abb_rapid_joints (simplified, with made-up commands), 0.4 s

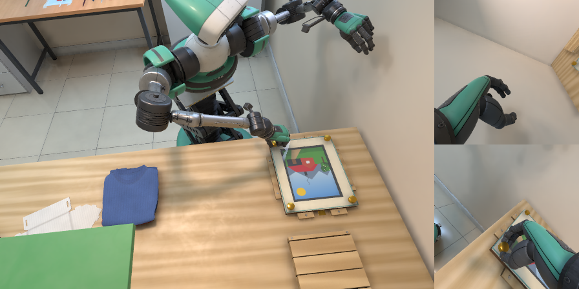R joints 132 30 -123 108 -63 30 165, 485 30 38, -1 0 -100, 25 97 -1, 15, tips 13 32 124, 24 64 125, 6 61 124, -10 43 56, -22 41 51. L joints 149 105 -97 135 66 -51 7, 505 366 329, 72 24 -65, -68 42 -60, 43, tips 15 -18 125, 24 -76 125, 6 -76 125, -10 -41 66, -21 -39 60. Torso joints 134. Base. Camera 877 -461 922, -49 28 -82, 58 82 -6
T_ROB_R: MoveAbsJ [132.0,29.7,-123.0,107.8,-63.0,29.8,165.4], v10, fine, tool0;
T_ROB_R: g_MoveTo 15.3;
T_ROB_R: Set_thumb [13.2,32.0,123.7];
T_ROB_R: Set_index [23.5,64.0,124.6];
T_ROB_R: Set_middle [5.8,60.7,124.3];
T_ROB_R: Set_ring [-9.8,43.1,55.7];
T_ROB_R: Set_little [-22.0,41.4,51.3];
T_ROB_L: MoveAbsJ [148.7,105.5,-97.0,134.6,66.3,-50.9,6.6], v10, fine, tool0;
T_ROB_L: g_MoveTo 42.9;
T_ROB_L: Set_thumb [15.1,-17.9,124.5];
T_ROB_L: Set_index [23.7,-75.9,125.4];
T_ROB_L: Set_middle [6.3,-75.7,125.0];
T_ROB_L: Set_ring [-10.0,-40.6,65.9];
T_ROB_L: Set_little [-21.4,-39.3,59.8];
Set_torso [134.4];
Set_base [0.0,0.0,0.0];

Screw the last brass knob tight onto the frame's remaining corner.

T_ROB_R: MoveAbsJ [127.8,30.8,-118.5,105.4,-59.7,34.7,155.3], v50, fine, tool0;
T_ROB_R: g_MoveTo 16.7;
T_ROB_R: Set_thumb [13.2,30.5,123.8];
T_ROB_R: Set_index [23.6,65.1,124.7];
T_ROB_R: Set_middle [5.8,61.9,124.3];
T_ROB_R: Set_ring [-9.9,43.4,55.5];
T_ROB_R: Set_little [-21.3,40.7,52.0];
T_ROB_L: MoveAbsJ [148.7,105.4,-97.0,134.6,66.3,-51.0,6.7], v10, fine, tool0;
T_ROB_L: g_MoveTo 43.2;
T_ROB_L: Set_thumb [14.6,-17.3,125.0];
T_ROB_L: Set_index [23.7,-75.9,125.3];
T_ROB_L: Set_middle [6.4,-75.8,125.0];
T_ROB_L: Set_ring [-10.0,-40.6,66.0];
T_ROB_L: Set_little [-21.2,-39.4,59.9];
Set_base [0.0,-0.1,0.0];
